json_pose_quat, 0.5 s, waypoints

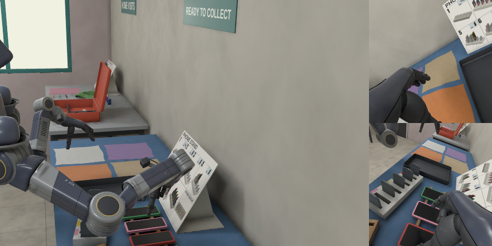R 510 -126 156, -34 5 -94, 16 99 -1, 58, tips 15 -3 125, 15 96 126, 6 44 74, -10 40 66, -22 39 59. L 400 448 202, 17 3 -99, -97 -17 -17, 96, tips 15 12 123, 21 -106 124, 4 -106 125, -13 -107 122, -28 -104 102. Base. Camera 77 -1326 820, 41 87 -28, 91 -42 4
{"right": {"position": [0.510, -0.126, 0.156], "rotation": [0.173, -0.078, -0.982, -0.011], "gripper": 0.058, "thumb": [0.015, -0.003, 0.125], "index": [0.015, 0.096, 0.126], "middle": [0.006, 0.044, 0.074], "ring": [-0.010, 0.040, 0.066], "little": [-0.022, 0.039, 0.059]}, "left": {"position": [0.400, 0.448, 0.202], "rotation": [0.068, -0.764, 0.640, -0.054], "gripper": 0.096, "thumb": [0.015, 0.012, 0.123], "index": [0.021, -0.106, 0.124], "middle": [0.004, -0.106, 0.125], "ring": [-0.013, -0.107, 0.122], "little": [-0.028, -0.104, 0.102]}, "base": [0.000, 0.000, 0.000]}

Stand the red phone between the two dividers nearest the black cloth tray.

{"right": {"rotation": [0.172, -0.078, -0.982, -0.010], "thumb": [0.015, -0.002, 0.125], "little": [-0.021, 0.039, 0.059]}, "left": {"position": [0.399, 0.449, 0.202], "rotation": [0.067, -0.764, 0.640, -0.055]}, "base": [0.038, -0.038, 0.049]}
